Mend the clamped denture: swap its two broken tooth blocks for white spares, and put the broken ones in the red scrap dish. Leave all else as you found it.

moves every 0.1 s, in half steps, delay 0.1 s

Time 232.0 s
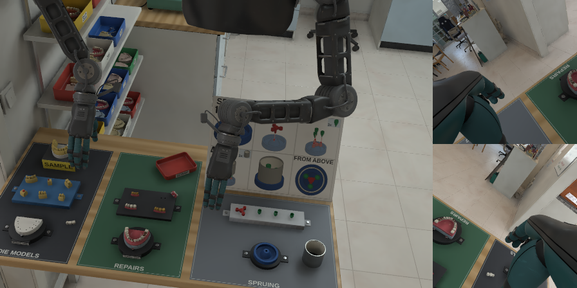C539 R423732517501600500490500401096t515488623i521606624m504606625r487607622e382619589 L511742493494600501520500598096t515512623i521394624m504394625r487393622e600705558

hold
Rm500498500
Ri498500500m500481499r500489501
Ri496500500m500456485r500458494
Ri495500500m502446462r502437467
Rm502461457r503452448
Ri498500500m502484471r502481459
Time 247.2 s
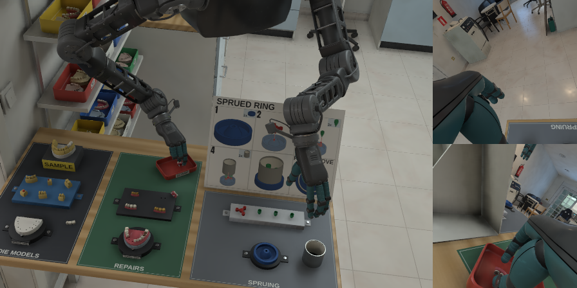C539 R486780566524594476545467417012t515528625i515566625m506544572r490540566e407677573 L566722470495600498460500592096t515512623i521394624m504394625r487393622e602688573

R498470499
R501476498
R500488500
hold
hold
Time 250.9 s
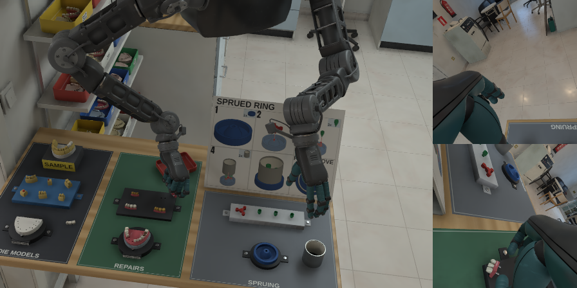C539 R481780526478596483561500421020t517522606i517572607m506544574r490540566e407674552 L566722470495600498460500592096t515512623i521394624m504394625r487393622e602688573

R500522503t500499500i500500501m499500500
R500522503t500501499i500498499m500500499r500500499
R500516500t500499500i500500499m500500501r500500501
R500510500t500500501i500501500r500500501
R500504500t500500501i500501501
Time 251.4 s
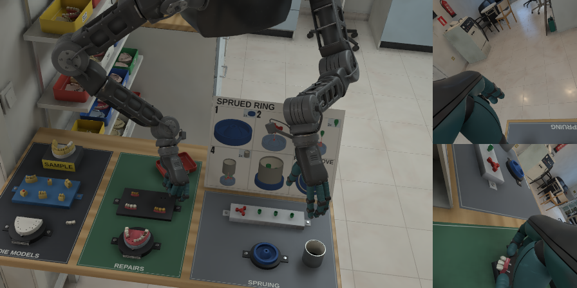C539 R482785527478596483561500421018t517524606i517570607m506544573r490540565e408678555 L566722470495600498460500592096t515512623i521394624m504394625r487393622e602688573

R500502500
hold
hold
Rt501505500i501495500
hold
Ri500495500
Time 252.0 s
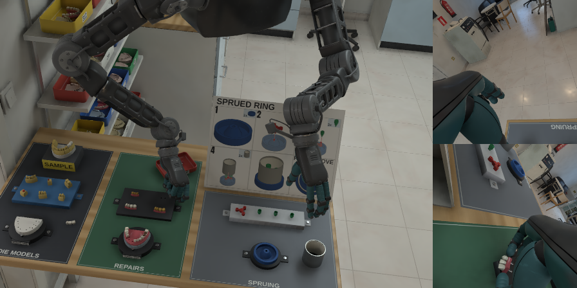C539 R482786527478596483561500421015t517526607i518568608m506544574r490540566e408678555 L566722470495600498460500592096t515512623i521394624m504394625r487393622e602688573

Ri500495500
Ri500495500
Rt499498499i500499499
Rt500501498i501498498m500500498r500500498
Rm500500497r500500497
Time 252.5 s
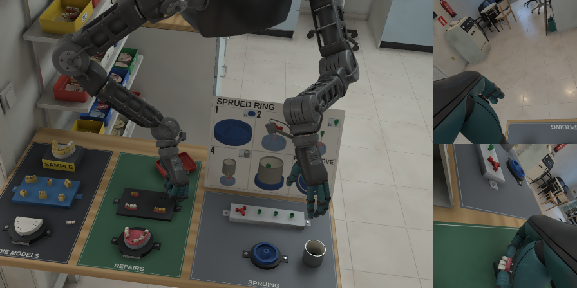C539 R482786527478596483561500421012t517527606i518564608m506544574r490540566e408678555 L566722470495600498460500592096t515512623i521394624m504394625r487393622e602688573

Rt500503499i500497499m500500497r500500497
Rt500502500m500500497r500500497
Rm500500497r500500497
Ri500496499m500500497r500500497
Rm500500497r500501498
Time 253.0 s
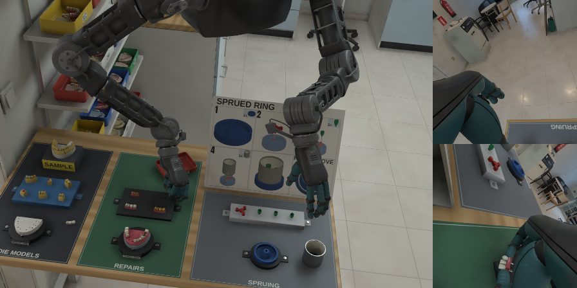C539 R482786527478596483561500421009t517529606i518563607m506544569r490540561e408678555 L566722470495600498460500592096t515512623i521394624m504394625r487393622e602688573

R500498500500502500500
R500484500
R498472499500502500500
R492474497500508500500
R486486495498518499500
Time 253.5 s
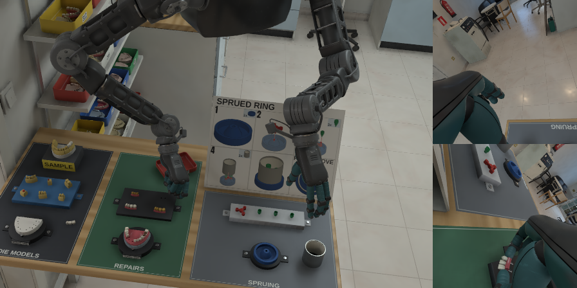C539 R481782527478596483560500420009t518529606i518563608m506544567r490541560e407676554 L566722470495600498460500592096t515512623i521394624m504394625r487393622e602688573

R479498495498528499500
R473502493499536502500
R470504491499540502500e506512516
R473504490498542499500
R471504489498542499500
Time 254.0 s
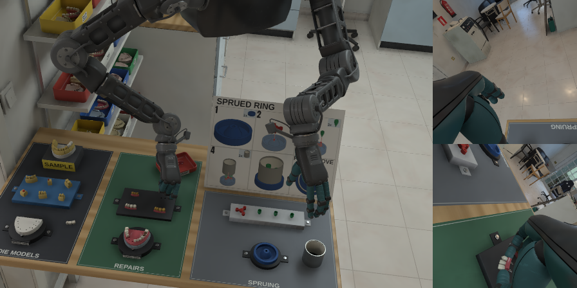C539 R476781526475596489539499408009t518529606i518563608m506544567r490541560e407677557 L566722470494600498460500592096t515512623i521394624m504394625r487393622e602688573

R470504491499540502500
R470504491499540502500
R470504491498540499500
R471504492498536499500
R476504493499530502500
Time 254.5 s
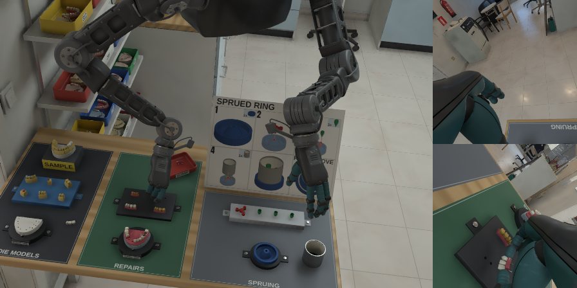C539 R467783523473596498500498400009t518529606i518563608m506544567r490541560e409680562 L566722470495600498460500592096t515512623i521394624m504394625r487393622e602688573

R486506495499520502500
R492510497500512500500
R496512499
R498512499
hold
